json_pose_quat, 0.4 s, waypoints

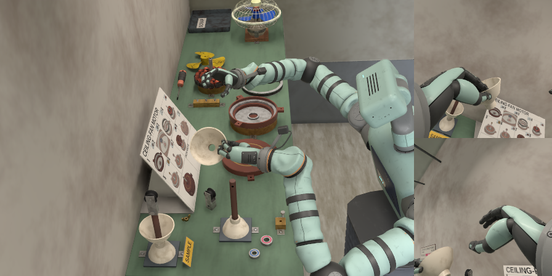R 596 -222 420, 35 93 -7, 75 -23 62, 43, tips 12 12 104, 18 67 106, 4 67 106. L 593 -20 370, 38 -90 -22, -92 -34 -20, 0, tips 14 -35 104, 18 -44 106, 4 -45 104. Base. Camera 680 1096 1224, -3 -80 -60, -99 9 -8
{"right": {"position": [0.596, -0.222, 0.420], "rotation": [0.180, -0.430, -0.593, -0.657], "gripper": 0.043, "thumb": [0.012, 0.012, 0.104], "index": [0.018, 0.067, 0.106], "middle": [0.004, 0.067, 0.106]}, "left": {"position": [0.593, -0.020, 0.370], "rotation": [0.292, 0.603, -0.497, 0.552], "gripper": 0.000, "thumb": [0.014, -0.035, 0.104], "index": [0.018, -0.044, 0.106], "middle": [0.004, -0.045, 0.104]}, "base": [0.000, 0.000, 0.000]}

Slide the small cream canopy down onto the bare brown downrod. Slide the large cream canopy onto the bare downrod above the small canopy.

{"right": {"position": [0.592, -0.231, 0.373], "rotation": [0.181, -0.563, -0.556, -0.584]}, "left": {"position": [0.565, -0.033, 0.349], "rotation": [0.168, 0.632, -0.564, 0.505], "thumb": [0.018, -0.065, 0.087], "index": [0.016, -0.022, 0.094], "middle": [0.004, -0.035, 0.100]}}
